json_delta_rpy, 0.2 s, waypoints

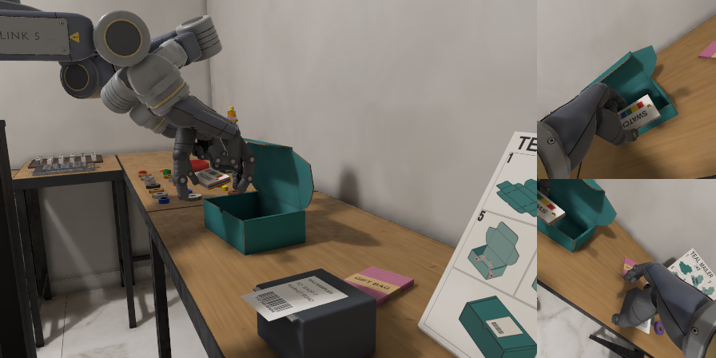R 514 -253 954, 1 -1 -100, 81 59 1, 73, tips 15 3 124, 24 91 125, 7 91 125, -10 40 66, -21 39 59. L 432 29 920, 21 9 -97, -80 -55 -22, 30, tips 15 -15 125, 14 -75 125, 6 -45 63, -10 -43 56, -22 -42 51. Base. Camera 691 -899 1095, -14 97 -20, 99 14 -3

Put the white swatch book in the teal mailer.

{"right": {"position": {"x": -0.2, "y": 0.2, "z": 0.4}, "index": {"index_x": 0.0, "index_y": -0.1, "index_z": 0.0}, "middle": {"middle_x": 0.0, "middle_y": -0.2, "middle_z": 0.0}, "ring": {"ring_x": -0.1, "ring_y": 0.0, "ring_z": 0.1}, "little": {"little_x": 0.6, "little_y": 0.1, "little_z": -0.3}}, "left": {"position": {"x": 4.8, "y": -2.3, "z": -15.9}, "rotation": {"roll": -0.2, "pitch": -0.4, "yaw": 1.2}, "grip": 0.15, "thumb": {"thumb_x": 0.8, "thumb_y": -12.3, "thumb_z": -1.2}, "index": {"index_x": 2.1, "index_y": 11.5, "index_z": -2.0}, "middle": {"middle_x": 0.0, "middle_y": 0.5, "middle_z": 0.4}, "ring": {"ring_x": 0.2, "ring_y": 0.3, "ring_z": 0.2}, "little": {"little_x": 0.7, "little_y": 0.8, "little_z": 0.3}}, "base": {"forward": 0.0, "left": 0.1, "turn_left": 0.0}}
